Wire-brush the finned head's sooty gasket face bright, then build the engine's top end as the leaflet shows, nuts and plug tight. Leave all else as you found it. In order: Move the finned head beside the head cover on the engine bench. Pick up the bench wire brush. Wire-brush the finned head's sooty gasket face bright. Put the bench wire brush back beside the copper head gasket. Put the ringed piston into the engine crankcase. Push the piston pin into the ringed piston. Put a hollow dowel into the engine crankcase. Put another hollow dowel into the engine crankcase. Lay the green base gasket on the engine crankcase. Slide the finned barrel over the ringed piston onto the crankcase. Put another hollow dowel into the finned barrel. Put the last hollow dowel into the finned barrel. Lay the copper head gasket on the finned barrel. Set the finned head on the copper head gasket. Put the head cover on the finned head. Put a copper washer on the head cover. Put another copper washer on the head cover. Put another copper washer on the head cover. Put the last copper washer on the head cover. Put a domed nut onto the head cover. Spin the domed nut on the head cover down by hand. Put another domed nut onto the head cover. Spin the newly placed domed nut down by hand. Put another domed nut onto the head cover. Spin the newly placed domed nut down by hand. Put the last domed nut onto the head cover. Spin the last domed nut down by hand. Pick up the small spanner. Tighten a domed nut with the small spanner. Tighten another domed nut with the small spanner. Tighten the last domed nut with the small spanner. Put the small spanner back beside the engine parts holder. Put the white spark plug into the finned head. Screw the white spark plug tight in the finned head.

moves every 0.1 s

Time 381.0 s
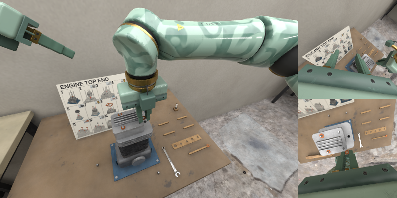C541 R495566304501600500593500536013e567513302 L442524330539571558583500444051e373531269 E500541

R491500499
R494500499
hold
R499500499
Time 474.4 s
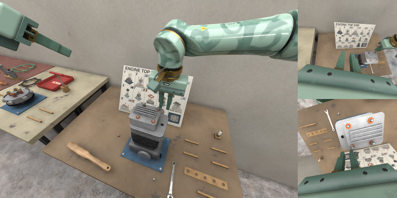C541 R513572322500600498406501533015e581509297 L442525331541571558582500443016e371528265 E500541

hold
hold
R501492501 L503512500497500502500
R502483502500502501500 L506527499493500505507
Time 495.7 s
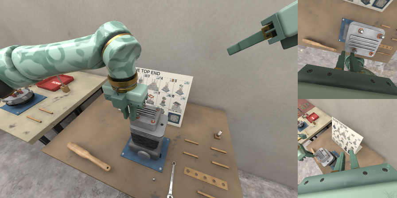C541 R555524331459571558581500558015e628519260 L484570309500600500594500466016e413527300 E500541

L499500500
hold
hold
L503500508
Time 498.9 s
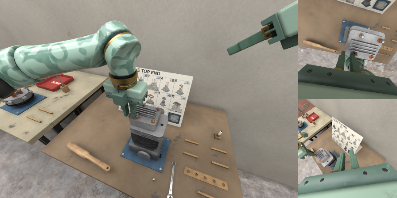C541 R555524331459571558581500558015e628519260 L483571312500600500594500466016e413527300 E500541

L501499490
L505500500
L505500511
L500500510
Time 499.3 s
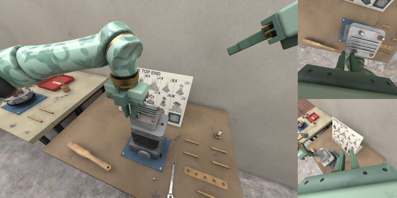C541 R555524331459571558581499558015e629519261 L484571312499600500594500466015e414527301 E500541

L497500505
L498500494
L501499490
L504499499
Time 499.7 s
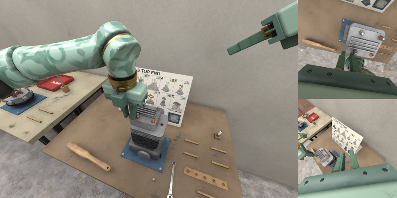C541 R555524331459571558581500558015e629519260 L484571310500600500594500466015e413528300 E500541

L506500509
L501500510
L497500503
L498500493
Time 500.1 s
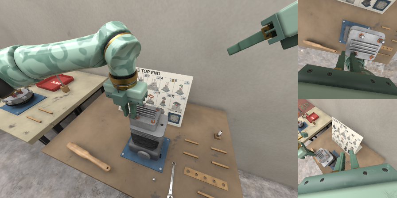C541 R555524331459571558581500558015e628519260 L483571312500600500594500466016e413527300 E500541

L501499490
L504499500
L506500509
L501500509
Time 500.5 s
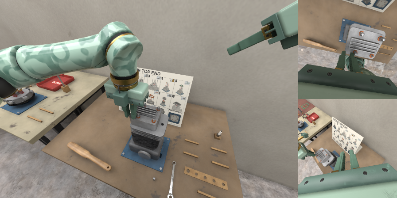C541 R555524331459571558581499558015e629519261 L484571313500600500594500466015e414527301 E500541

L497500503
L498499493
L501499490
L504499500
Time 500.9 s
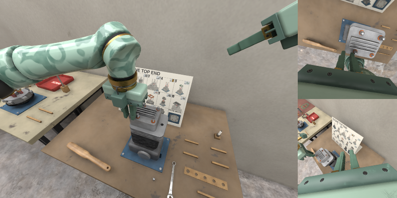C541 R555524331459571558581500558015e629519260 L484571310500600500594500466016e413527300 E500541

L506500510
L500500510
L497500503
L498499492
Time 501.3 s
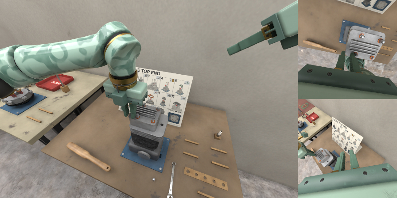C541 R555524331459571558581500558015e628519260 L483571312500600500594500466016e412527300 E500541

L501499490
L504499500
L505500510
L500500510
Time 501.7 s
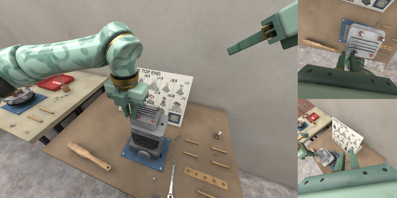C541 R555524331459571558581499558015e629519261 L484571312500600500594500466015e414527301 E500541

L497500503
L498500493
L501499490
L504499499
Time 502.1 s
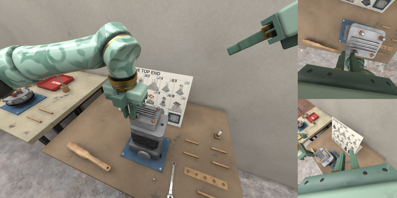C541 R555524331459571558581500558015e629519260 L484571310500600500594500466015e413527300 E500541

L506499509
L501499509
L497500503
L498500493
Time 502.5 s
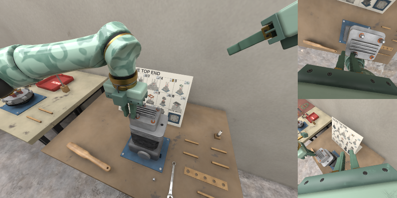C541 R555524331459571558581500558015e628519260 L483571312500600500594500466016e413527300 E500541

L500499489
L502499492
hold
hold
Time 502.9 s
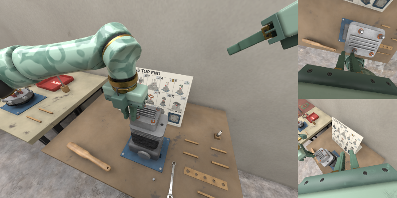C541 R555524331459571558581500558015e628519260 L484571309500600500594500466016e413527300 E500541

hold
L502499507
L504499514
L500500510
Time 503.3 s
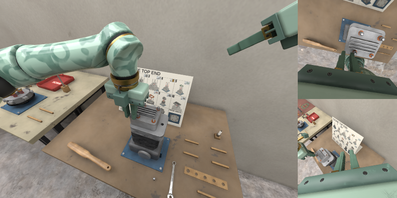C541 R555524331459571558581499558015e629519261 L484571312499600499594500466014e414527301 E500541

L496500504
L498500493
L501499490
L505499500
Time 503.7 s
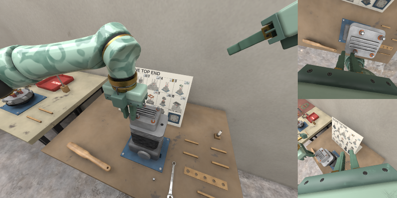C541 R555524331459571558581500558015e629519261 L484571310500600500594500466015e413527300 E500541

L505499510e508504503
L500500510e499502500
L497500503e493502498
L498500493
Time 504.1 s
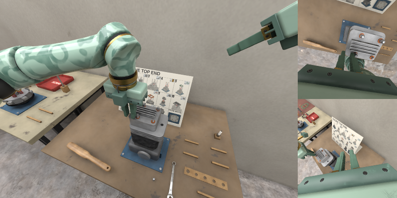C541 R555525331459571558581500558015e628519260 L483571312500600500594500466016e413528300 E500541

L501499490
L504499500
L506499510
L500500509
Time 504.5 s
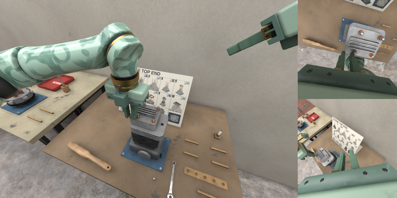C541 R555524331459571558581499558015e629519261 L484571312499600499594500466016e414528301 E500541

L496500506
L497500500
L501500497
L504500503
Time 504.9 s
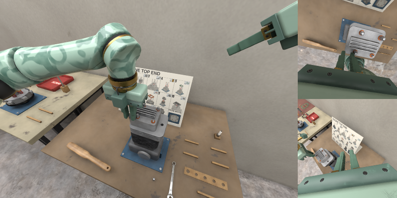C541 R555524331459571558581500558015e629519260 L484571310500600500594500466015e413528300 E500541

L505499510
L500499509
L496499505
L497499500
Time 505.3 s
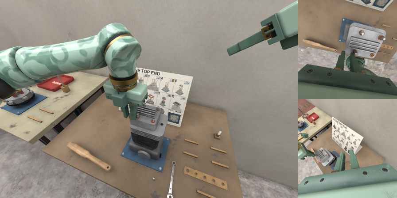C541 R555524331459571558581500558015e628519261 L483571311500600499594500466016e413528300 E500541

L501499498
L505499502
L506499509
L501499508
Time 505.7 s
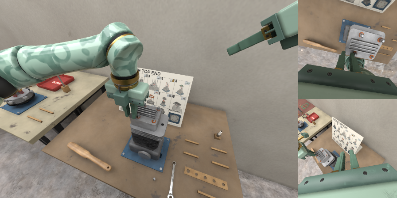C541 R555524331459571558581499558015e629519261 L484571312499600500594500466015e414527301 E500541

L497500501
L497500492
L500500490
L505500499
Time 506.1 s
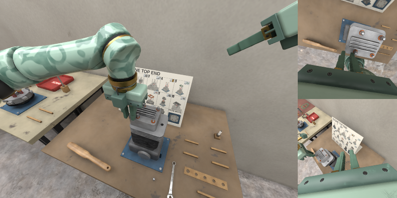C541 R555524331459571558581500558015e629519260 L483571311500600500594500466016e413528300 E500541

L506500510
L500500509
L496500505
L497500500
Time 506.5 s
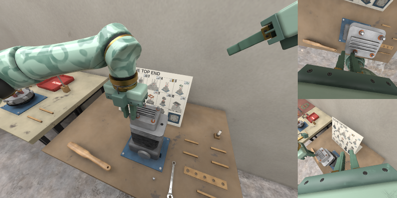C541 R555524331459571558581500558015e628519261 L483571311500600499594500466016e413528300 E500541

L501500498
L504499503
L505499509
L501499508
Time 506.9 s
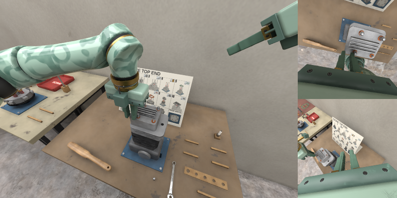C541 R555524331459571558581499558015e629519261 L484571312499600499594500466015e414528301 E500541

L497499505
L498499500
L501499497
L504499503
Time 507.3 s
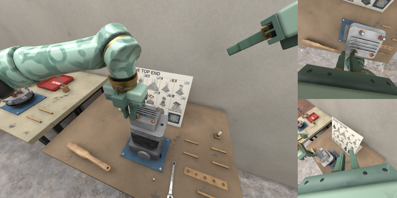C541 R555524331459571558581500558015e629519260 L484571310500600500594500466015e413527300 E500541

L505499510
L500499509
L496500505
L497500500
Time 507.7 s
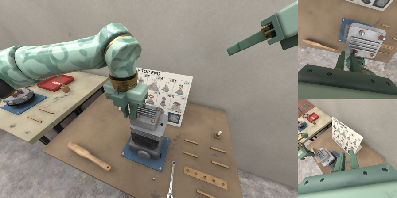C541 R555524331459571558581500558015e628519261 L483571311500600499594500466016e413527300 E500541

L501500498
L505499502
L506499509
L502499508
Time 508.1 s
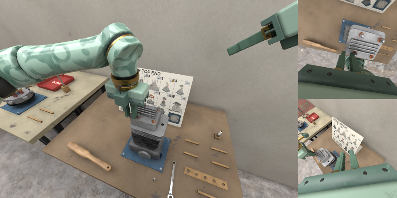C541 R555524331459571558581499558015e629519261 L484571313500600500594500466015e414527301 E500541

L497500500
L497500492
L500499490
L504499500
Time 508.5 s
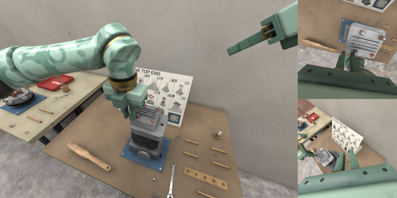C541 R555524331459571558581500558015e629519260 L484571310500600500594500466016e413527300 E500541

L506500510
L500500509
L496500505
L497500500
